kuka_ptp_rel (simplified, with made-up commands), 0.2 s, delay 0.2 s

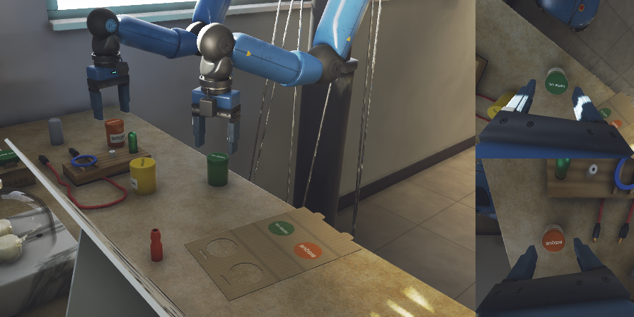R joints 2 21 89 0 -110 85, 555 -237 95, 0 0 -100, 100 4 0, 72. L joints -13 17 95 0 -112 30, 519 114 96, 0 0 -100, -29 96 0, 72. Torso joints 821. Base. Camera 1191 780 499, -68 -60 -42, -67 74 2

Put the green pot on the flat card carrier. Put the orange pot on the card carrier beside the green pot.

R: PTP_REL {A1 0.17, A2 0.08, A3 -0.22, A4 0.08, A5 0.11, A6 -0.14}
L: PTP_REL {A1 -0.24, A2 0.22, A3 -0.41, A4 -0.30, A5 0.01, A6 0.20}
